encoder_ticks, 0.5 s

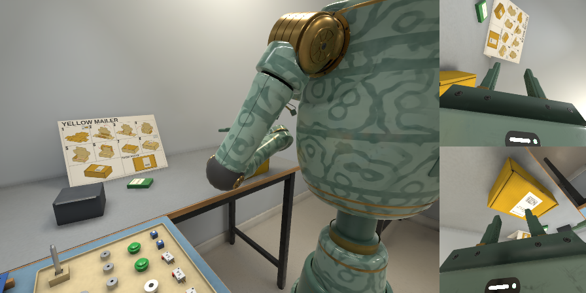R joints 59 27 -61 104 90 -99 37, 472 -39 202, 22 37 -90, -85 52 0, 50. L joints 18 28 -66 122 -8 -143 44, 391 224 208, 78 62 -8, 8 2 100, 50. Torso joints 447. Base. Camera -272 592 374, 85 -46 -25, -47 -88 -1
2717,2352,1356,3236,3070,926,2469,50,2255,2367,1301,3441,1961,423,2544,50,447,0,0,2048

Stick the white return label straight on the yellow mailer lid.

done
